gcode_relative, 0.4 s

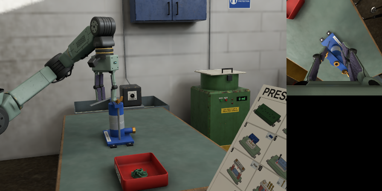R 657 -74 182, 0 0 -100, -77 64 0, 44. Base. Camera 582 -1113 370, 19 96 -18, 98 -20 -3

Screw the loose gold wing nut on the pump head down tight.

G91 G1 X3.1 Y30.6 Z-1.1 A-0.1 B0.1 C11.2 S43.8
